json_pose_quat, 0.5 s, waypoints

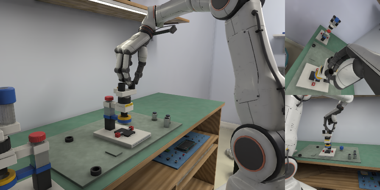R 566 36 248, 6 2 -100, -13 99 1, 19, tips 21 46 176, 34 88 178, 9 86 177, -14 58 81, -31 59 73. Base. Camera -117 462 359, 80 -56 -21, -57 -82 1
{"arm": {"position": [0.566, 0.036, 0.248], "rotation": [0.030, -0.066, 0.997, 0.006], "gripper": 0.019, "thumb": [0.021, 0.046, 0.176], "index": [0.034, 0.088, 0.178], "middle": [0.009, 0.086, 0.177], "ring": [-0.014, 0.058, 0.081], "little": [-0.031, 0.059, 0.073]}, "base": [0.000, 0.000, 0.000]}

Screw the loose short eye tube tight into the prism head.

{"arm": {"position": [0.563, 0.035, 0.249], "rotation": [0.028, 0.329, 0.944, 0.019], "gripper": 0.004, "thumb": [0.023, 0.055, 0.174], "index": [0.033, 0.083, 0.177], "middle": [0.009, 0.082, 0.176], "ring": [-0.014, 0.061, 0.079], "little": [-0.030, 0.059, 0.072]}}
